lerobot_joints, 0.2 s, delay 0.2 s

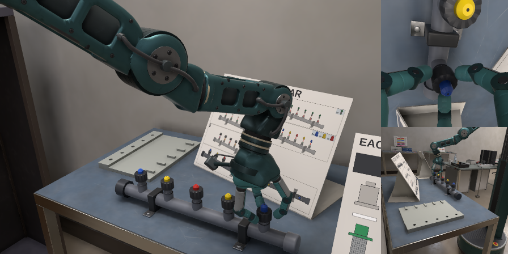R joints -2 43 29 -1 -98 -3, 565 21 89, 24 3 -97, 97 8 25, 35, tips 0 -26 151, 20 12 152, -24 14 153. Torso joints 834. Base. Camera 120 -509 556, 44 82 -37, 87 -49 -6
{"j1.pos": -2.4, "j2.pos": 43.1, "j3.pos": 29.3, "j4.pos": -0.8, "j5.pos": -98.2, "j6.pos": -2.7, "grip.pos": 24, "thumb_x.pos": 0.0, "thumb_y.pos": -26.1, "thumb_z.pos": 150.9, "index_x.pos": 20.4, "index_y.pos": 11.8, "index_z.pos": 151.6, "middle_x.pos": -24.2, "middle_y.pos": 14.0, "middle_z.pos": 152.6, "t1.pos": 833.9, "forward.pos": 0.0, "left.pos": 0.0, "turn_left.pos": 0.0}

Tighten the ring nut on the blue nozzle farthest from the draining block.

{"j1.pos": -3.7, "j2.pos": 40.9, "j3.pos": 33.8, "j4.pos": -21.3, "j5.pos": -89.9, "j6.pos": -53.7, "grip.pos": 26, "thumb_x.pos": 0.0, "thumb_y.pos": -27.1, "thumb_z.pos": 151.9, "index_x.pos": 24.3, "index_y.pos": 13.7, "index_z.pos": 152.5, "middle_x.pos": -24.5, "middle_y.pos": 13.8, "middle_z.pos": 152.5, "t1.pos": 833.9, "forward.pos": 0.0, "left.pos": 0.0, "turn_left.pos": 0.0}
